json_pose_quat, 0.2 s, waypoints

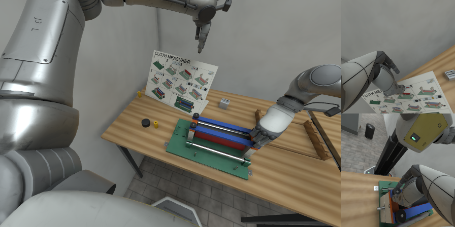R 456 -206 140, 0 0 -100, -84 54 0, 9, tips 16 33 134, 17 69 135, 7 49 68, -11 47 60. L 765 107 341, 0 0 -100, -100 -1 0, 24, tips 14 -23 134, 16 -79 136, 7 -47 80, -11 -43 71. Base. Camera 131 27 543, 63 24 -73, 35 -94 0
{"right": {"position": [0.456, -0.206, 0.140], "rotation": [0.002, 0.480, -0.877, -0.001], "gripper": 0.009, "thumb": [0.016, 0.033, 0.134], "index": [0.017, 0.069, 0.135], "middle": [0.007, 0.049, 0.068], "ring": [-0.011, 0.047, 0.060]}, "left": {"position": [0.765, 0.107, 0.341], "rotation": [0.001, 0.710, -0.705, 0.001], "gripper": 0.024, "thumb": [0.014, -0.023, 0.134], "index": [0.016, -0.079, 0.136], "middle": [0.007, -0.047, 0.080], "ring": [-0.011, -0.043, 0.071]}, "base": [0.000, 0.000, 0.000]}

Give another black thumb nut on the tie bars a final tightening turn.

{"right": {"position": [0.456, -0.207, 0.141], "rotation": [0.000, 0.395, -0.919, -0.001], "gripper": 0.000, "thumb": [0.021, 0.073, 0.114], "index": [0.025, 0.028, 0.114], "middle": [0.007, 0.048, 0.068], "ring": [-0.011, 0.046, 0.061]}, "left": {"position": [0.764, 0.107, 0.342], "thumb": [0.014, -0.022, 0.134], "index": [0.016, -0.079, 0.135], "middle": [0.007, -0.047, 0.079]}}
